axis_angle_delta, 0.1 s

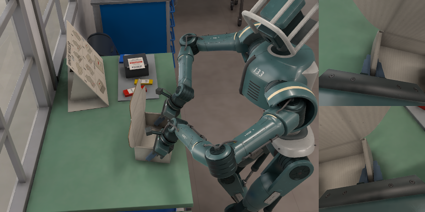R 487 -94 879, 56 -12 -82, -21 -98 -1, 10. L 527 112 877, 55 -11 -83, -21 -98 -1, 9. Base. Camera 500 1214 2044, -1 -77 -64, -100 5 -3

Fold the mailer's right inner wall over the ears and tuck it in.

right position: 0.4 -0.2 -2.1; rotation: -0.12 -0.66 -0.75 0.4; gripper: 0.8
left position: 0.0 -0.1 -0.9; rotation: -0.35 -0.79 -0.49 0.9; gripper: 0.7
base: 0.0 0.0 0.0
